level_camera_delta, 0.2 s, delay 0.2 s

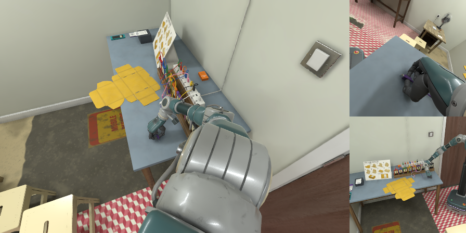R -97 790 453, 7 98 -16, -91 0 -41, 0, tips 17 35 106, 19 54 109, 6 45 63, -10 41 57, -22 41 51. Base. Head -65 52. Camera 1590, 0 79 61, 100 0 0

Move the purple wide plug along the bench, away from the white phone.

R499479504501503500501t502516491i503484489m500500500r500501499l501499500 B500500500 E499500
